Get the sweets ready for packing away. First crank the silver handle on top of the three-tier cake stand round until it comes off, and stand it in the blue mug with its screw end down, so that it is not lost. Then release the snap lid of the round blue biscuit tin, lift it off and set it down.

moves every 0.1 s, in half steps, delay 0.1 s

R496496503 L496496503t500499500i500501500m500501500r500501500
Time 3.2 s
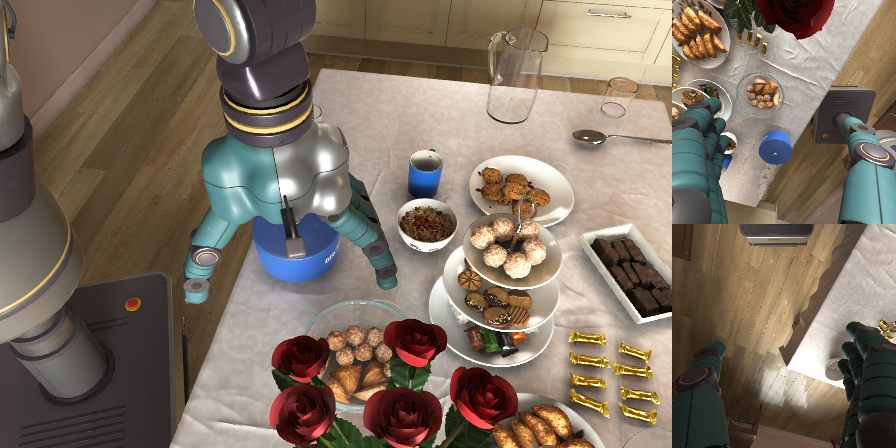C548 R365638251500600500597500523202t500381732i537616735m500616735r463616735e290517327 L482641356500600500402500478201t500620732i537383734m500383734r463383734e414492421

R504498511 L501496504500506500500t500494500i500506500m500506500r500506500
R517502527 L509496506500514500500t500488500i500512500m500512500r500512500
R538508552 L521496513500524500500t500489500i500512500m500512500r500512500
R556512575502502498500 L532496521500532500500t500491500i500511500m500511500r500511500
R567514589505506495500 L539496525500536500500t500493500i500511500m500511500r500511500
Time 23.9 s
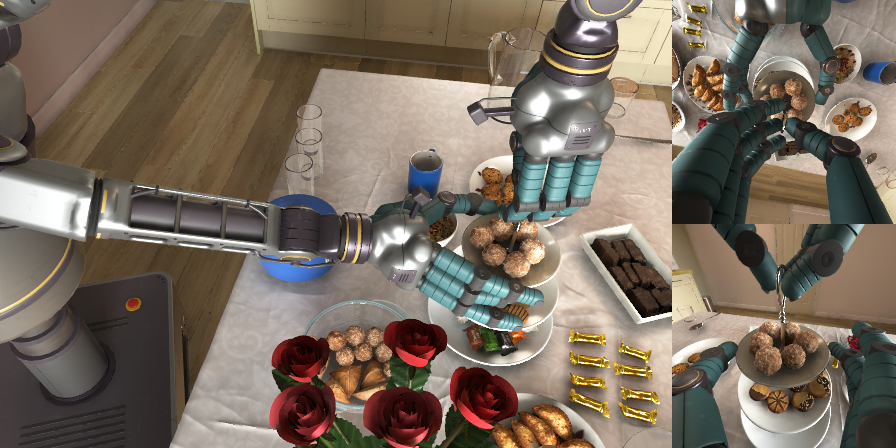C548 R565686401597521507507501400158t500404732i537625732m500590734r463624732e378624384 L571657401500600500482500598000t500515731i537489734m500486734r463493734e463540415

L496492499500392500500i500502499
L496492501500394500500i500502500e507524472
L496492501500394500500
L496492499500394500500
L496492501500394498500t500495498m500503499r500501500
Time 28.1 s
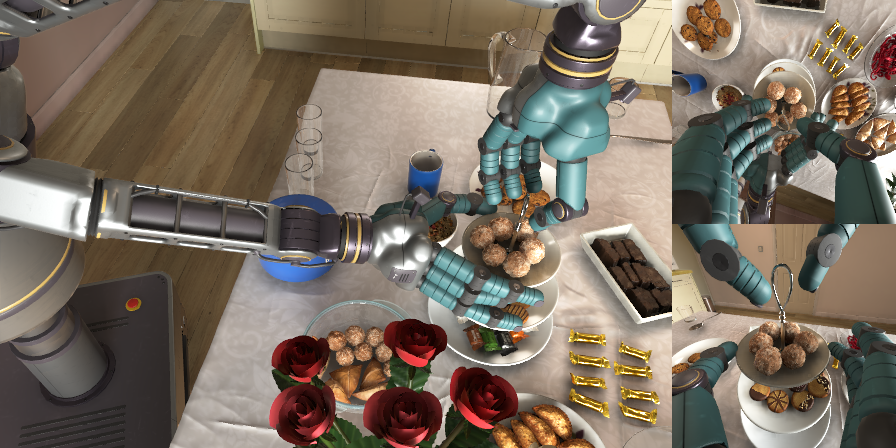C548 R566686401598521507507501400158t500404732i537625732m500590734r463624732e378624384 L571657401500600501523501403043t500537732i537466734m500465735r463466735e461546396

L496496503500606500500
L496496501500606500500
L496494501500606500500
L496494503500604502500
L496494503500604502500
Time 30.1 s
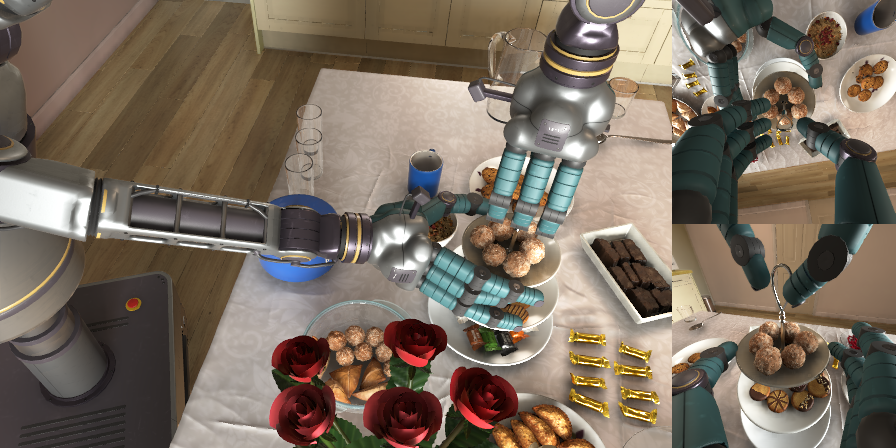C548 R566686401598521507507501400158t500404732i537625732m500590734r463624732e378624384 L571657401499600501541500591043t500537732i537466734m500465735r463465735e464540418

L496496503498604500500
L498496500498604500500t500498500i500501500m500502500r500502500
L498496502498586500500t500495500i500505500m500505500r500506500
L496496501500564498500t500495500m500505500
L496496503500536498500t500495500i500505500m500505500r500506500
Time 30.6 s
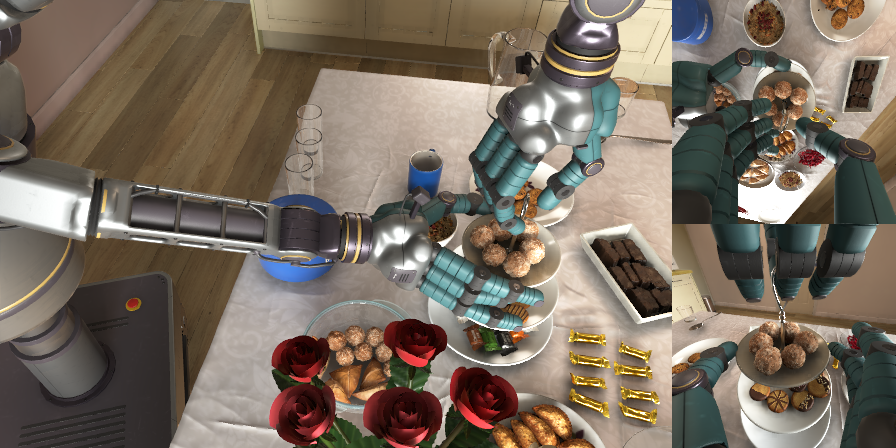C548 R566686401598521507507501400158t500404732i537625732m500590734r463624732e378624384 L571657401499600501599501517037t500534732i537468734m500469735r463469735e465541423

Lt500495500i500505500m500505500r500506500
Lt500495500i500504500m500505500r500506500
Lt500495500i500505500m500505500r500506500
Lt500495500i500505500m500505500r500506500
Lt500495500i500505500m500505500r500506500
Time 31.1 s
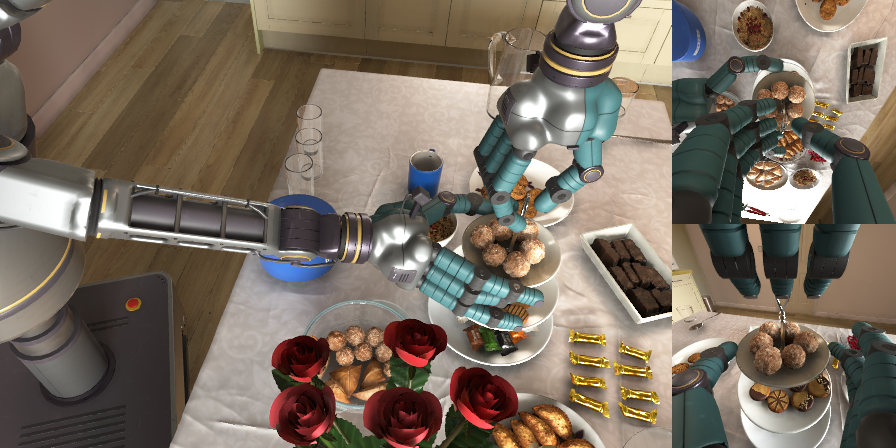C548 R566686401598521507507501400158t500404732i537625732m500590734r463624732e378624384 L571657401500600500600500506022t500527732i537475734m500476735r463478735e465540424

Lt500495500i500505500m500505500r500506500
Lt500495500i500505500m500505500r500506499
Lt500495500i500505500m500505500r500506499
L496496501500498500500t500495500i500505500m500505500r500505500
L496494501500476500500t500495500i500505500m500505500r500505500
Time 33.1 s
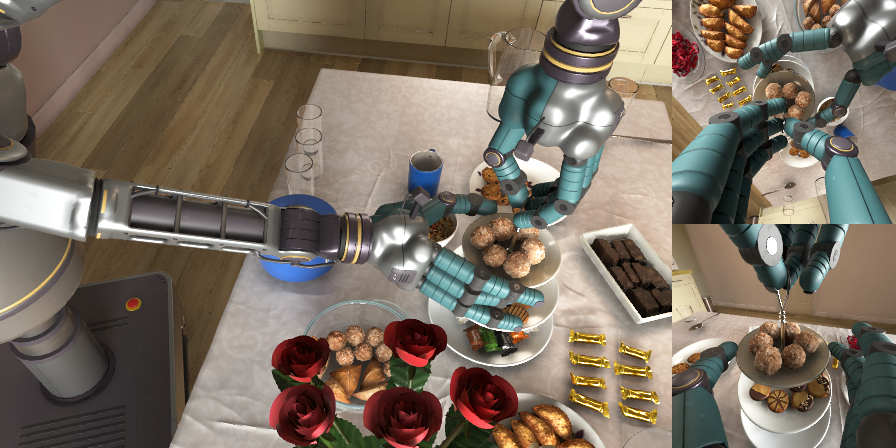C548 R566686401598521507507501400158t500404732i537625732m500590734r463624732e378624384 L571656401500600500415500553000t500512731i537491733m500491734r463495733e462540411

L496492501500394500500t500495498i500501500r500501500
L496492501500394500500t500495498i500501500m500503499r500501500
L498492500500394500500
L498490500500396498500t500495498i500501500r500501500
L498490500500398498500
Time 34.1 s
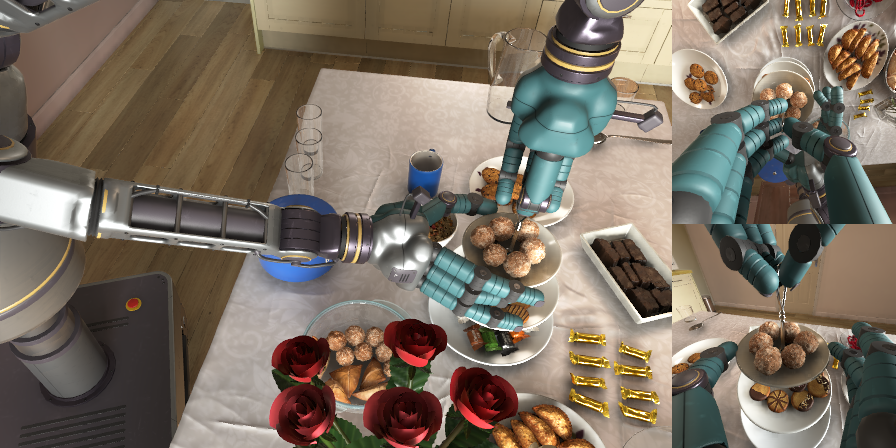C548 R566686401597521507507501400158t500404732i537625732m500590734r463624732e378624384 L571656401499600500479500402000t500510731i537494733m500491735r463497733e461543400

L496490503502400500500i500501500r500501500
L494490503500398500500t500494498
L494490501500398500500
L494488501500398500500m500506498
L494490501500400500500
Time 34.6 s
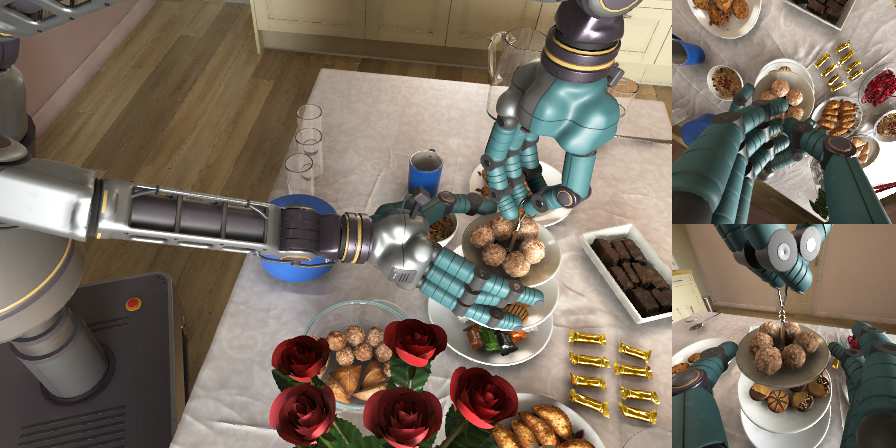C548 R565686401597521507507501400158t500404732i537625732m500590734r463624732e378624384 L572656401499600500566500424000t500510731i537494733m500491735r463498733e461546395

L494490501500408500500
L494488501500420500500
L494490501502448500500
hold
L494490501500498500500
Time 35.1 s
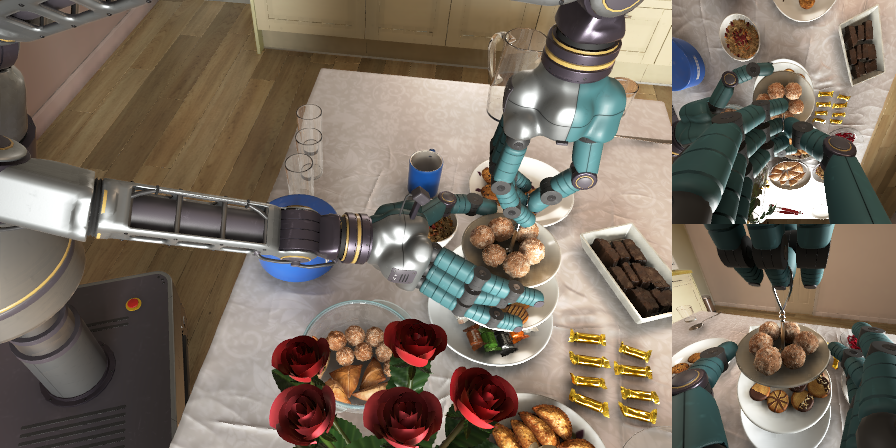C548 R566686401597521507507501400158t500404732i537625732m500590734r463624732e378624383 L572656401500600501598501482000t500511732i537495733m500492735r463498733e461548392

hold
Lt500494497m500504498
L494492501t500498499m500502499
L494496499t500501500m500499500
L494498501t500501500i500499500r500499500
L494500501t500502500i500497500m500498500r500497500
L496502501t500502500i500496500m500497500r500496500
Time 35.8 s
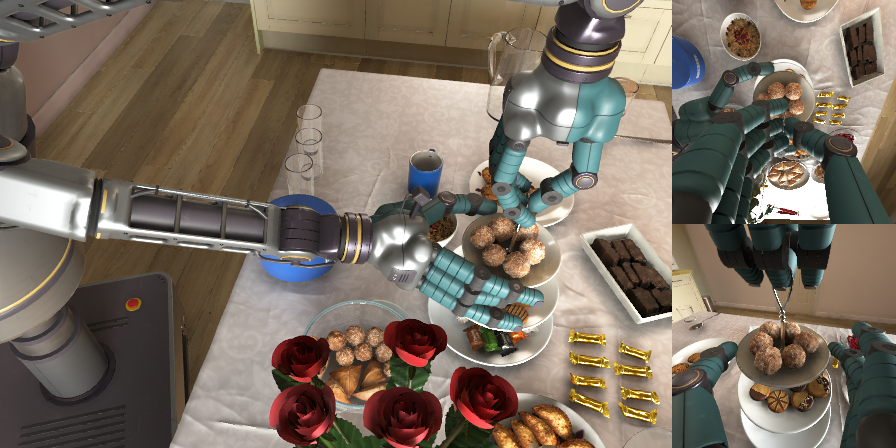C548 R565686401598521507507501400158t500404732i537625732m500590734r463624732e378624384 L572656401499600500598501482000t500512732i537495733m500491735r463498733e461549392

L496502501t500504499i500495500m500494500r500494500
L496500501500510500500t500510500i500489501m500490500r500486501
L496498503500522500500t500514500i500484501m500487500r500482501
L496498503500544500500t500517500i500481501m500485499r500480501
L496496503500568500500t500515500i500483501m500485500r500482501e508512511
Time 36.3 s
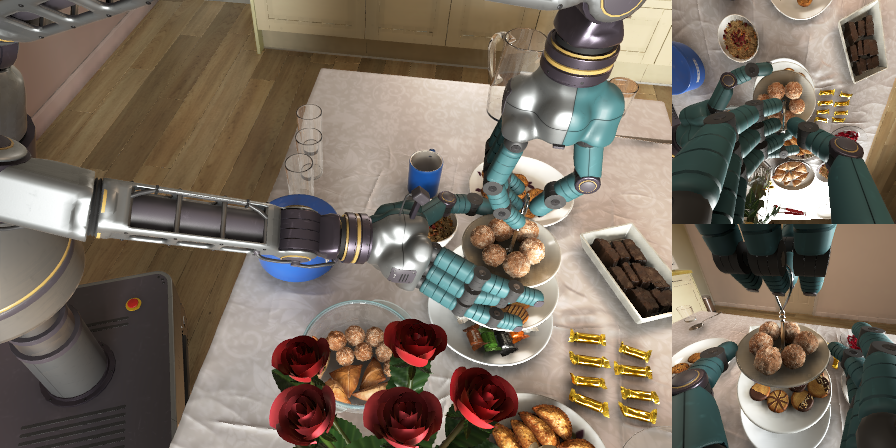C548 R565686401598521507507501400158t500404732i537625732m500590734r463624732e378624384 L571657401499600500597501475013t500522732i537482734m500480735r463484734e461549392

L496496503500588498500
L496494503500596500500i500495500
L496494503498602500500m500498500
L496496503498604500500
L496496501500606500500
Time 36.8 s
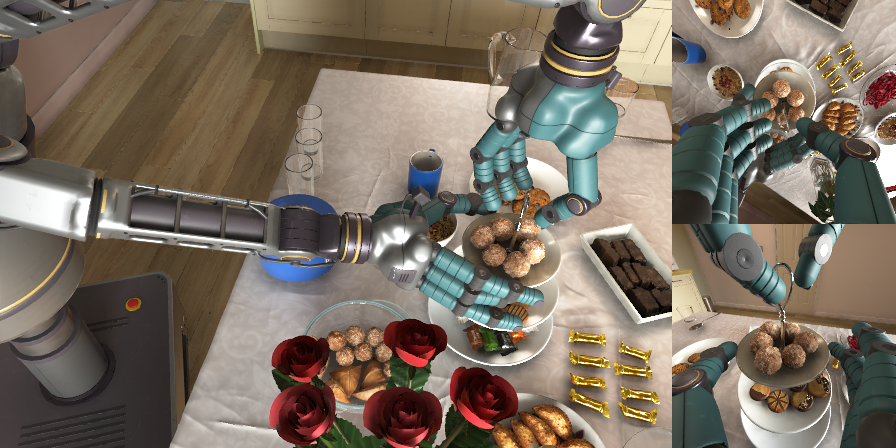C548 R566686401598521507507501400158t500404732i537625732m500590734r463624732e378624384 L571657401499600501551501414042t500537732i537466735m500466735r463466735e461546396

L496494501500606500500
L496494501500606500500
L497494505500604500500
L496494503500604500500e513512518
L496496501500604502500
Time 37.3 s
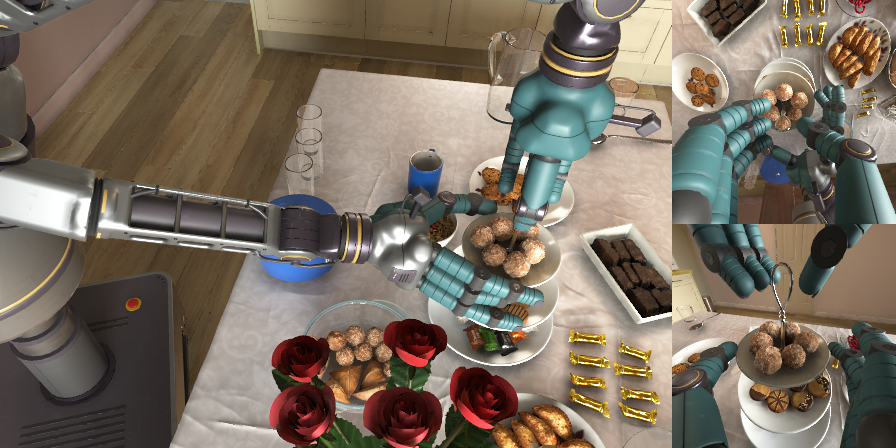C548 R566686401598521507507501400158t500404732i537625732m500590734r463624732e378624384 L571657401500600501458501409043t500537732i537465734m500465735r463466735e461543401

L496496501500606502500
L497494505500606500500
L496494503498604500500
L496494503500604500500
L496496501500604500500
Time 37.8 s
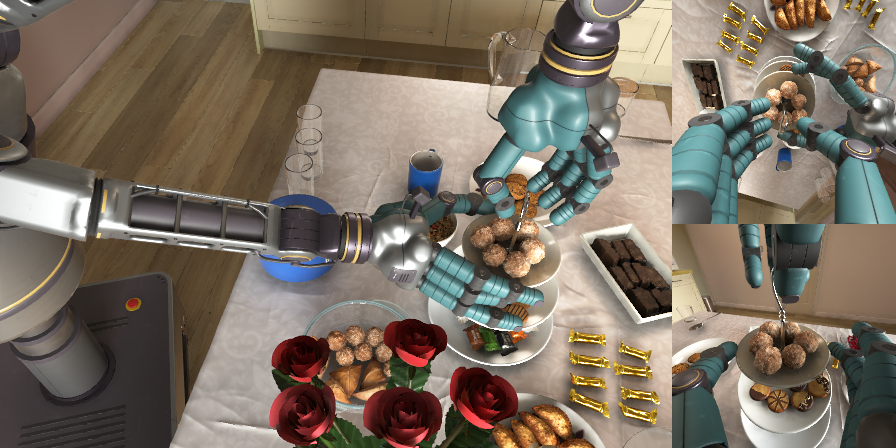C548 R565686401598521507507501400158t500404732i537625732m500590734r463624732e378624384 L571657401500600500401500484043t500537732i537465734m500465735r463466735e462541406

L496496503500606500500
L496494503500606500500
L498496502500604500500
L496496501500604500500
L496496503500606500500
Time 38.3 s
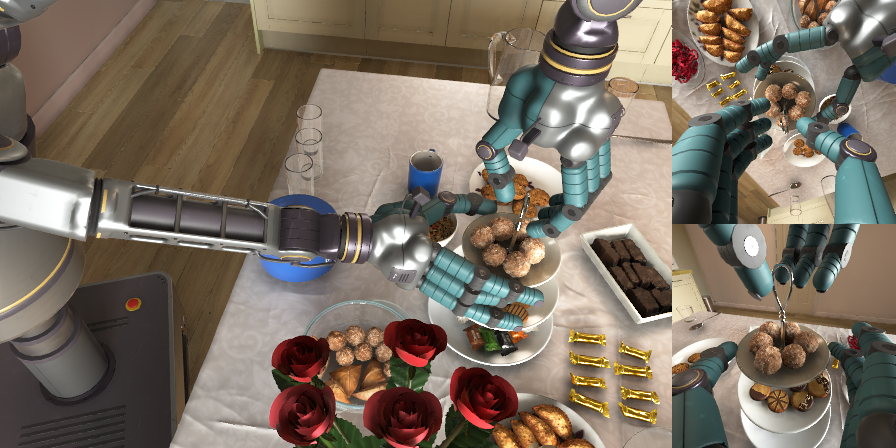C548 R565686401598521507507501400158t500404732i537625732m500590734r463624732e378624384 L571657401500600500431500572043t500537732i537465734m500465735r463466735e463540412

L496496503500606500500
L498494502500604500500e514522510
L496496503500604500500
L496496501500604500500
L496496503500606500500
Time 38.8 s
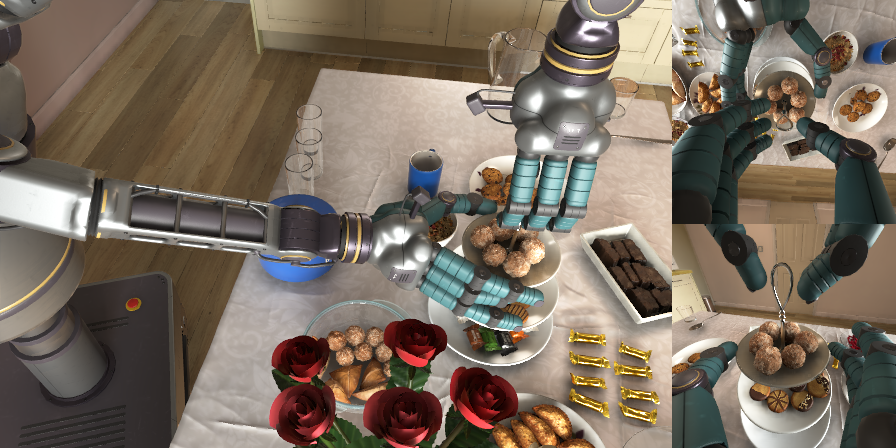C548 R566686401598521507507501400158t500404732i537625732m500590734r463624732e378624384 L571657401499600500521500598043t500537732i537465734m500465735r463466735e464540417

L498494502500606500500
L496494501500604498500
L496496501500604498500t500498500i500501500m500502500r500502500
L496496503500590500500t500495500i500505500m500506500r500505500
L496496503498566500500t500495500r500505500
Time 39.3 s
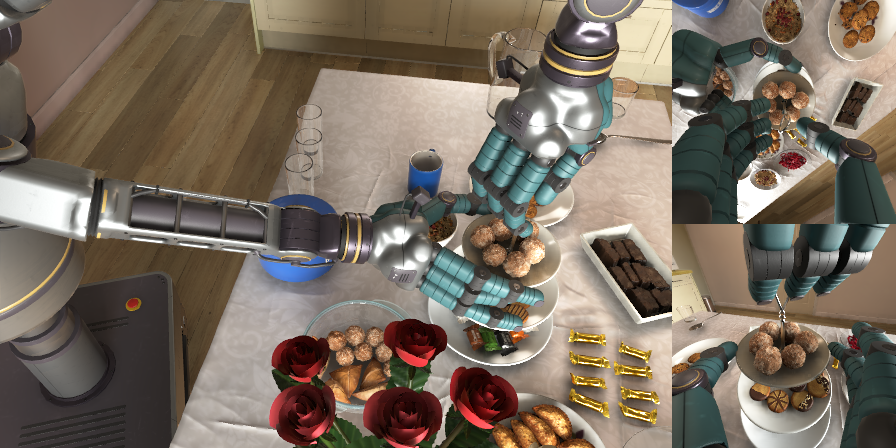C548 R565686401598521507507501400158t500404732i537625732m500590734r463624732e378624384 L571657401500600501592500538042t500537732i537466734m500466735r463466735e464539422

L496498503498538500500t500495500i500505500m500506500r500505500
L496496503t500495500i500505500m500506500r500505500
Lt500495500i500505500m500506500r500505500
L498496500500498500500t500495500i500505500m500506500r500505500
Lt500495500i500505500m500506500r500505500
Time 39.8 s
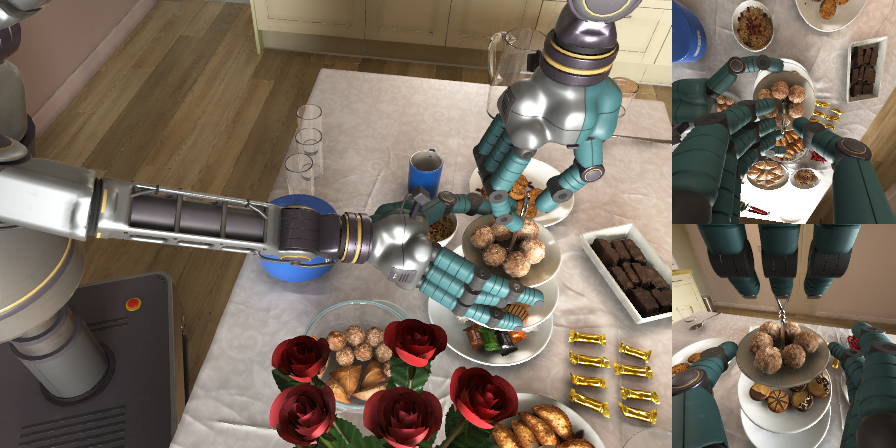C548 R566686401598521507507501400158t500404732i537625732m500590734r463624732e378624384 L571657401500600500600500506025t500529732i537473734m500475735r463474735e465540424

Lt500495500i500505500m500506500r500505500
Lt500495500i500505500m500506500r500506500
L496494501t500495500i500505500m500506500r500506500
Lt500495500i500505500m500506500r500506500
Lt500495500i500505500m500506500r500506500
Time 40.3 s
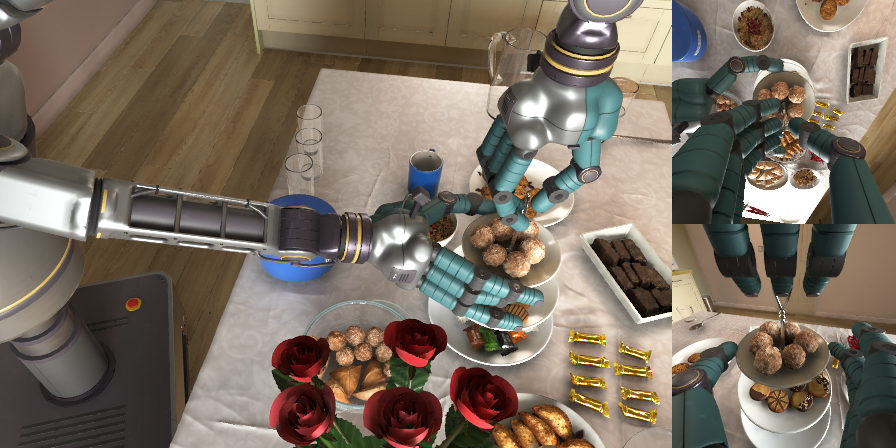C548 R566686401598521507507501400158t500404732i537625732m500590734r463624732e378624384 L571657401499600500600501506009t500522732i537481735m500484735r463482735e465540424

L496496503500478500500t500495500i500505500m500505500r500506500
L496496503500448500500t500495500i500505500m500502499r500505500
L496494501500422498500t500495500i500505500
L496494501500406498500t500499500i500500499m500503499
L496494503500400500500t500498498i500500499m500505498r500502499
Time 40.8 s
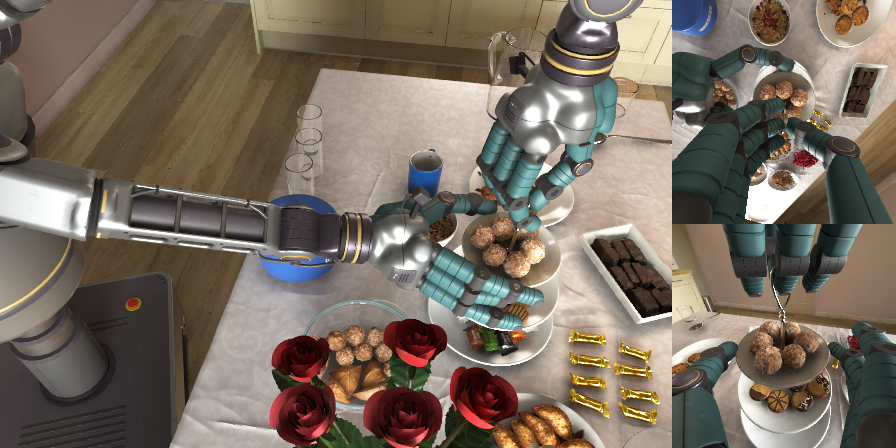C548 R566686401598521507507501400158t500404732i537625732m500590734r463624732e378624384 L571657401499600500593500538000t500515732i537489735m500488735r463490735e464540422

L496494501500398500500t500495497i500501499m500507498r500503498
L496494503500398500500t500493496i500502499r500503498
L496492501500398500500t500493497i500502499
L496494503500398500500
L496494501500398500500i500501500
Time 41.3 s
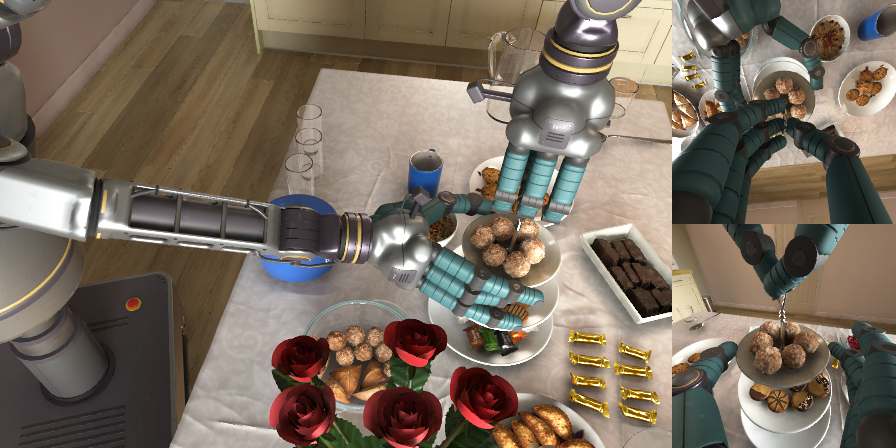C548 R566686401598521507507501400158t500404732i537625732m500590734r463624732e378624384 L571657401500600500525500597000t500513731i537490733m500491735r463493733e463539418

L496492501500398500500m500503499r500501500
L496492499500398500500
L496492501502398500500i500501500
L496492501502398500500
L496492501500398500500
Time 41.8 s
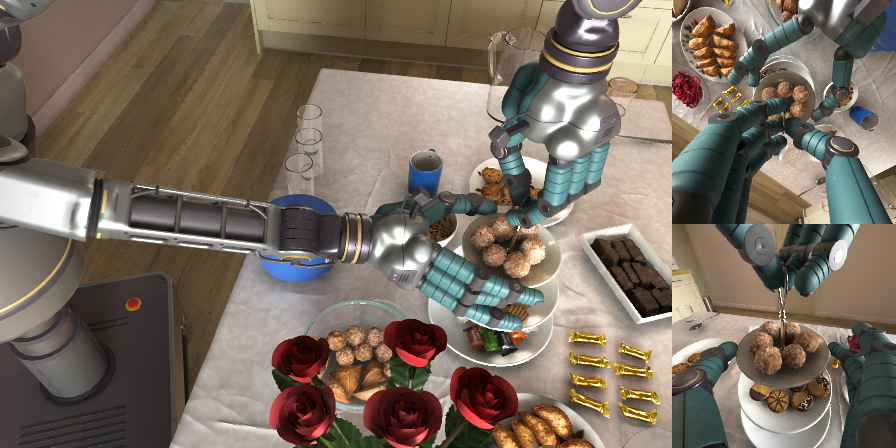C548 R566686401598521507507501400158t500404732i537625732m500590734r463624732e378624384 L571657401500600500437500577000t500512730i537491733m500492735r463494733e463540413

L496494501500398500500r500501500e508526474
L496494503500398500500
L496496501500398500500
L498494502500398498500t500497499
L496494503500398498500
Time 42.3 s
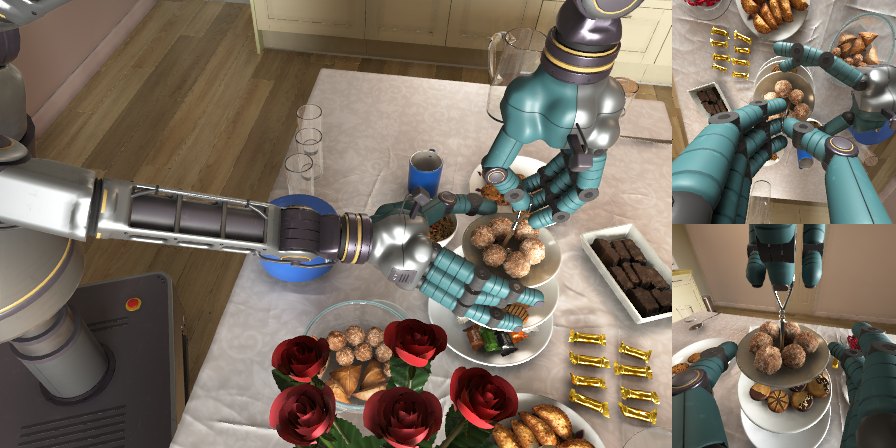C548 R566686401598521507507501400158t500404732i537625732m500590734r463624732e378624384 L571656401499600500400499495000t500510729i537491733m500493734r463495733e462541407

L496494503500400500500
L496496501500400500500i500501500m500504498
L496496501500398500500
L496494501500398500500
L496494503500398500500
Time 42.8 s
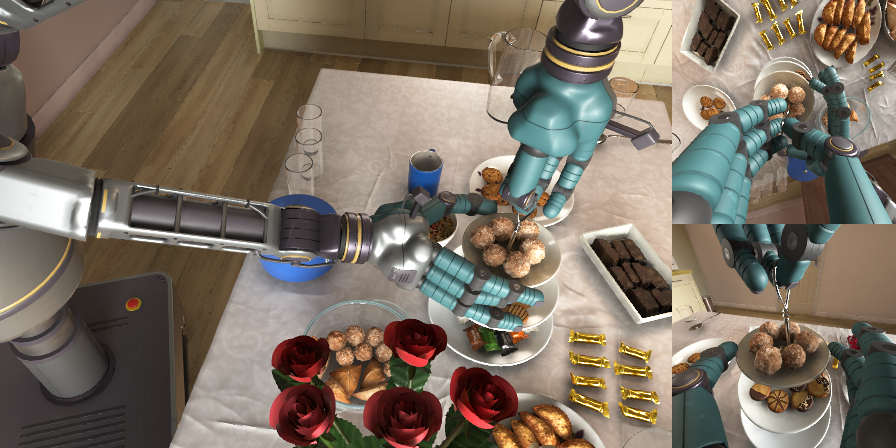C548 R566686401598521507507501400158t500404732i537625732m500590734r463624732e378624384 L571656401499600500445500417000t500510729i537492733m500493734r463495733e462543402

Rt500510502m500487501 L496496503500398498500e508530476
L496496501500398498500
L496494501502398500500
L496494501502400500500
L496496503500400500500
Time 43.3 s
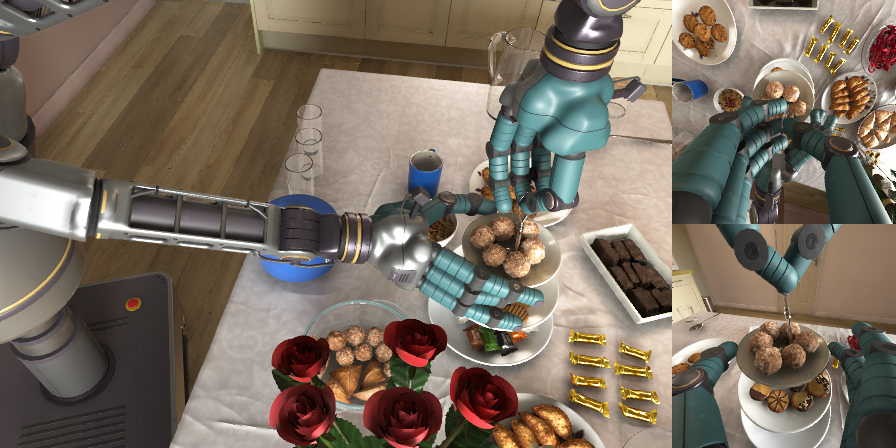C548 R565686401598521507507501400158t500404732i537625732m500590734r463624732e378624384 L571655401499600500535500406000t500510729i537492733m500493734r463495733e461545397

L498494502500398498500
L498494502500402500500
L496494501500412500500
L496496503502434500500
L496494501502466500500
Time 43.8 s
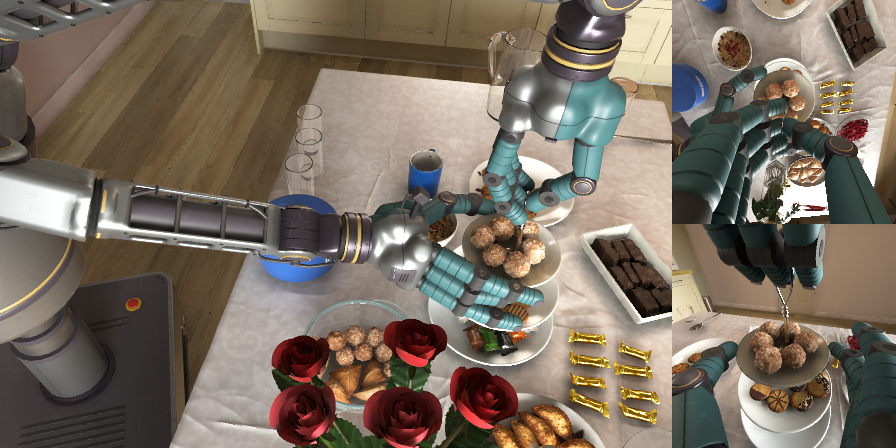C548 R566686401597521507507501400158t500404732i537625732m500590734r463624732e378624384 L571655401499600500595501468000t500510729i537492733m500493734r463495733e461548393

L496496501500490500500
hold
Lt500499500i500499500m500502499r500499500
Rt500506501m500492501 L496488501t500502501i500498501m500501500r500498501
Rt500501500m500499500 L496474501
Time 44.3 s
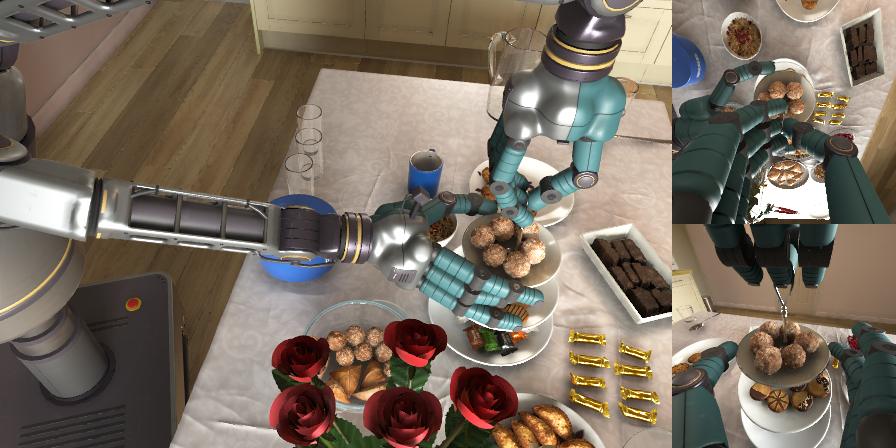C548 R566686401598521507507501400158t500404732i537625732m500590734r463624732e378624384 L571655401499600500599501483000t500510729i537492733m500493734r463495733e461549392

Rt500499500m500501500 L496454503
Rt500498500m500501500 L496432503
Rt500498500m500502500 L494422511500502500500
R491492504t500498500m500502500 L489428528500506500500t500499500m500502499
R483488505t500490501i500513493m500510500r500513493 L483448552500512500500t500497499i500501500m500504498r500501500
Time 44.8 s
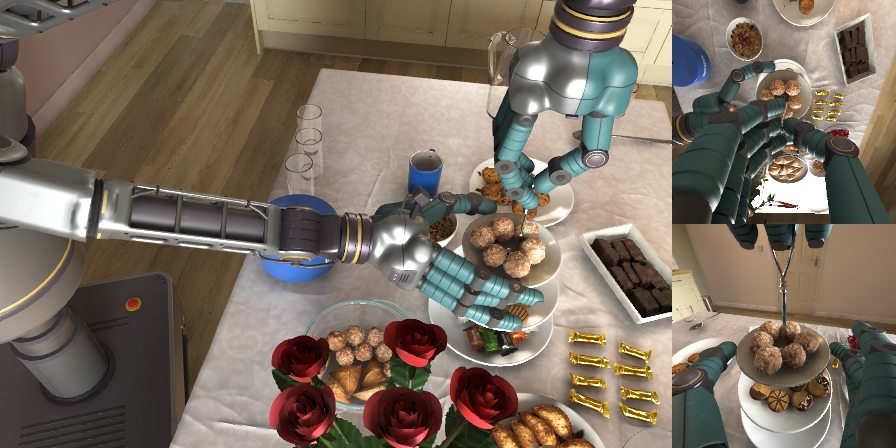C548 R566687401597521507507501400162t500402732i537625732m500592734r463624732e378624384 L572645401500600500598500483000t500512731i537491734m500491735r463493734e459544394

R466482504t500483501i500522488m500518500r500522488 L478476571500520500500t500496499m500505498
R447480499t500485500i500526484m500519500r500522487 L477496577500524500500t500496498e506492523
R429478501t500490499i500521486m500513500r500520487 L478506569500524502500t500496498i500501499m500505498r500501499
R419480503i500517487r500516488 L479504563500522502500t500496498
R410482506i500511491r500513490 L480506567500524500500r500501499
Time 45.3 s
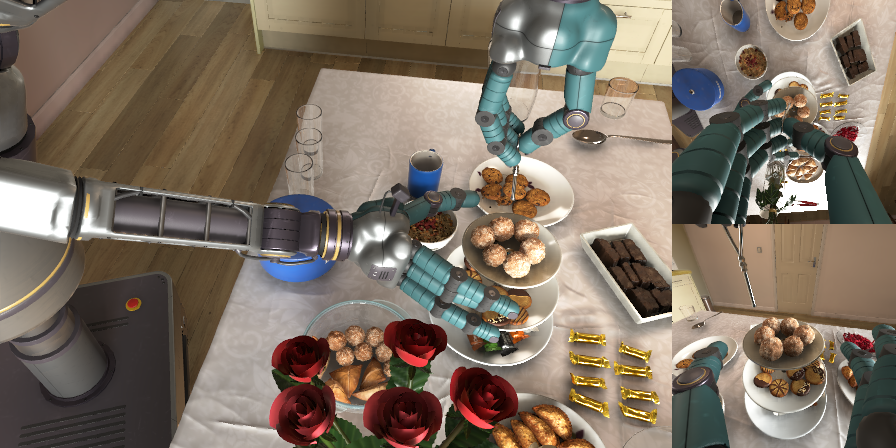C548 R556684401598521506506500400202t500383732i537652716m500615734r463649718e375612370 L567638417500600500594500466000t500510730i537492734m500492735r463494734e457536399

R399486512t500499500r500509493 L477506577502526500500
R392490522i500503497 L474504582502528500500
R391494528 L476506582500530498500m500505498
R394500533500496500500i500501499 L477506584500530498500
R395506539500492502500 L477508584500530500500
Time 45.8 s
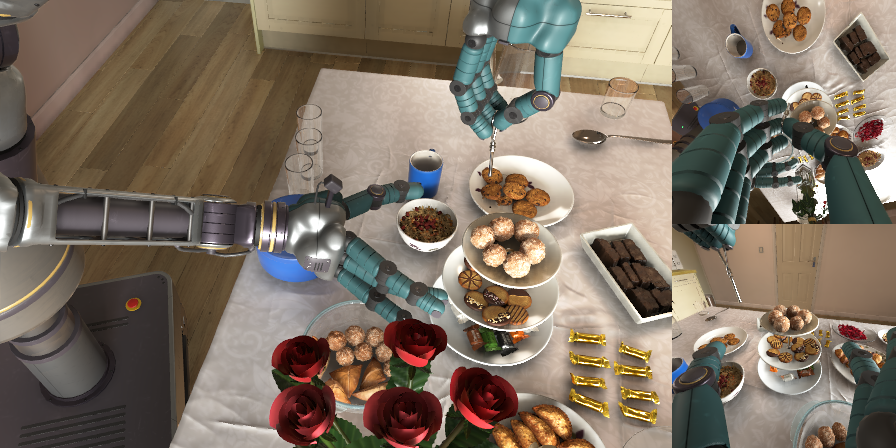C548 R529682404598521506506500400202t500381732i537663707m500617734r463664707e368597352 L562641436499600500583501444000t500510730i537492733m500493734r463495733e456531407

R396510545500488502500 L476506582502528500500
R398510545500488502500e478484469 L476506582502528500500
R399510547499488504500e481484475 L476508580500528500500
R399512547499488504500e481488475 L476512582500530500500t500497499
R399510547501486504500e481494475 L476518580502530500500
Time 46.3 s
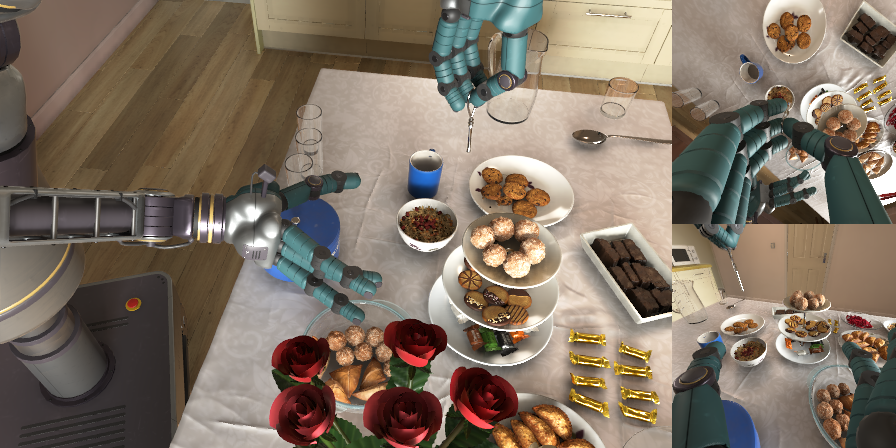C548 R505685414597523512512500401202t500381732i537664706m500617734r463664707e361591342 L558644455499600500566501425000t500510730i537492733m500493734r463495733e456529417

R397512547501486504500 L477524577502528498500
R396514545501488504500 L479532573500528498500
R397514547499488504500 L478538571500530500500
R401516547499488504500 L480546567502530500500
R403526546501486504500 L482550560502528498500
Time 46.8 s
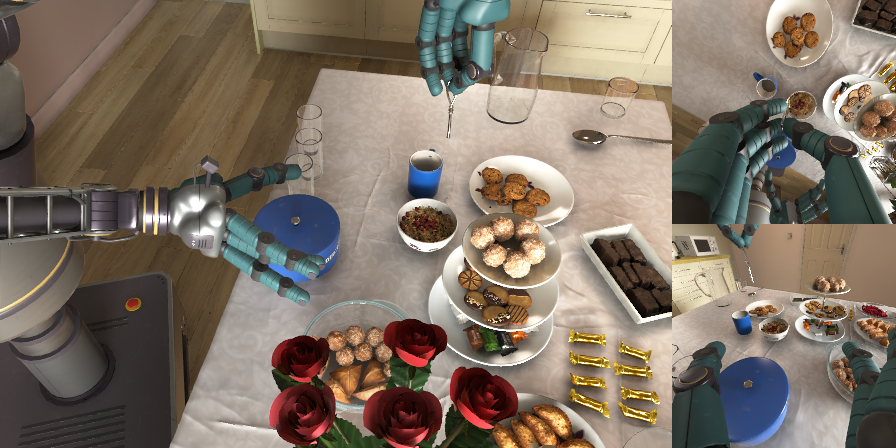C548 R476690427593528522523499403202t500381732i537664706m500617734r463664707e356588336 L552653477499600499541500409000t500510730i537492733m500493734r463495733e459530427

R414548540501486504500 L483556554502528498500
R430572531501488504500 L485560550502530498500
R455582520501488504500e504558501 L487558541502528498500
R477578510501488504500 L490550532502524498500
R491558504499488504500 L492536522502516500500
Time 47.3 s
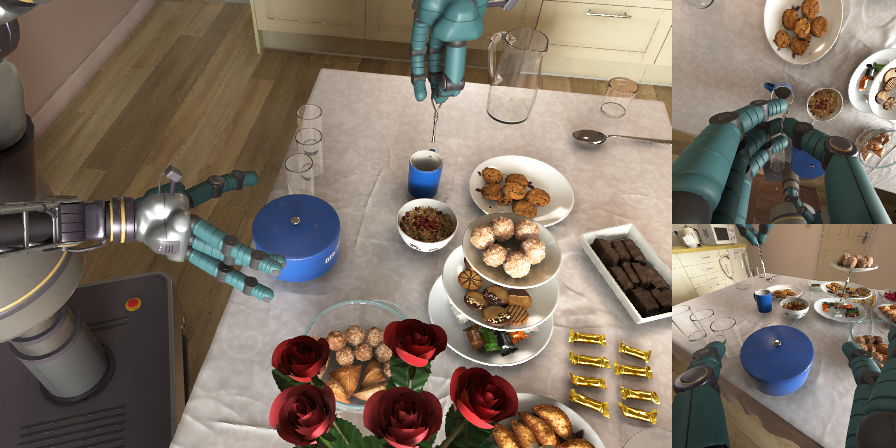C548 R456704436590532531532500405202t500381732i537664706m500617734r463664707e355598334 L549668490499600500515500401000t500510730i537492733m500493734r463495733e463536435

R496538499499490504500 L492520514500508500500
R496520499499494504500 L493510507
hold
L498498500t500499500i500499501m500504499r500499501
Lt500502501i500498501m500503499r500498501
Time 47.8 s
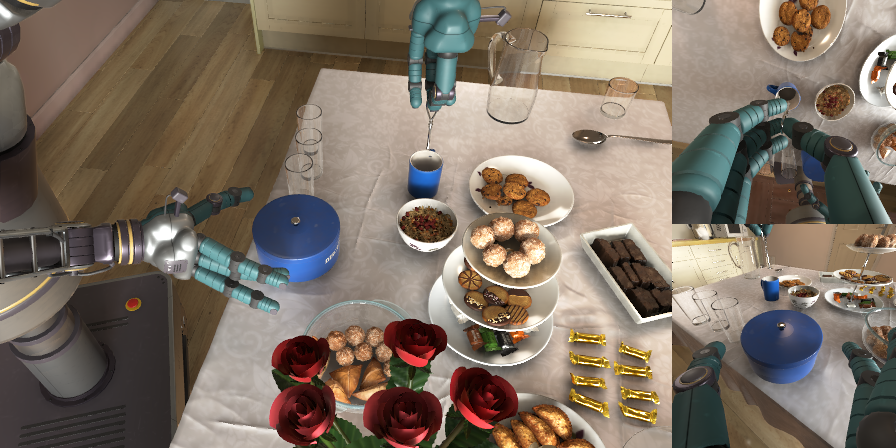C548 R455714436587534537539500408202t500381732i537664706m500617734r463664707e354603333 L547675493499600500507500400000t500510730i537492733m500493734r463495733e464539437

R498496502
Lt500500501
R498496502 Lt500499500
R499498504 Lm500502499
hold
